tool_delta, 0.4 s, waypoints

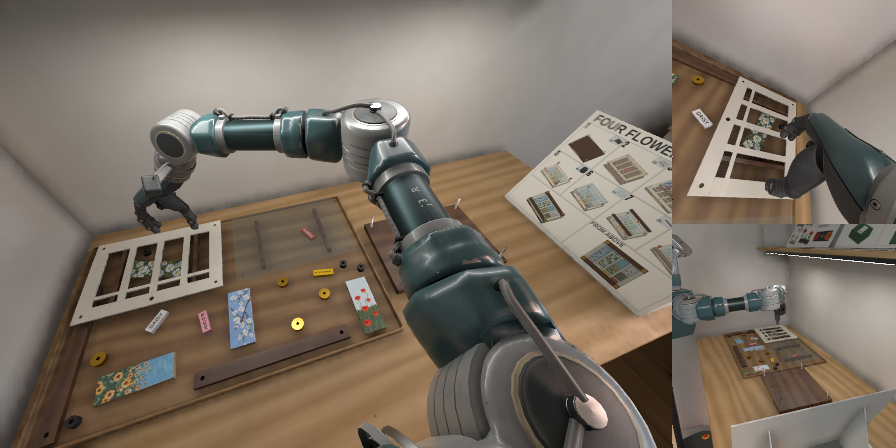R -352 421 399, 5 100 0, -100 5 0, 69, tips 15 6 124, 23 87 125, 6 92 125, -10 40 66, -22 39 60. Base. Head -38 46. Camera 562, 0 72 69, 100 0 0

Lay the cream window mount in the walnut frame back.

R524576510495499468483t500508500i500493500m500488500r500500501l500500500 B500500500
